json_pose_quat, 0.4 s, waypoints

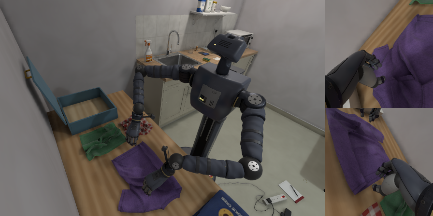R 505 -221 871, 0 0 -100, 83 56 0, 28, tips 15 25 124, 21 68 125, 4 68 125, -13 69 122, -27 71 109. L 619 72 878, 0 0 -100, -92 40 0, 28, tips 15 -25 124, 20 -68 125, 4 -68 125, -12 -69 122, -28 -71 109. Base. Camera 890 327 1690, -58 -52 -62, -71 69 9
{"right": {"position": [0.505, -0.221, 0.871], "rotation": [0.000, 0.470, 0.883, -0.001], "gripper": 0.028, "thumb": [0.015, 0.025, 0.124], "index": [0.021, 0.068, 0.125], "middle": [0.004, 0.068, 0.125], "ring": [-0.013, 0.069, 0.122], "little": [-0.027, 0.071, 0.109]}, "left": {"position": [0.619, 0.072, 0.878], "rotation": [0.002, -0.550, 0.835, 0.001], "gripper": 0.028, "thumb": [0.015, -0.025, 0.124], "index": [0.020, -0.068, 0.125], "middle": [0.004, -0.068, 0.125], "ring": [-0.012, -0.069, 0.122], "little": [-0.028, -0.071, 0.109]}, "base": [0.000, 0.000, 0.000]}

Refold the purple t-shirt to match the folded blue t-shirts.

{"right": {"position": [0.578, -0.219, 0.894], "rotation": [-0.001, 0.668, 0.744, 0.001], "middle": [0.003, 0.068, 0.125]}, "left": {"position": [0.678, 0.048, 0.905], "rotation": [0.002, -0.667, 0.745, 0.000], "index": [0.021, -0.069, 0.125], "middle": [0.004, -0.069, 0.125], "ring": [-0.013, -0.069, 0.121], "little": [-0.027, -0.071, 0.109]}}
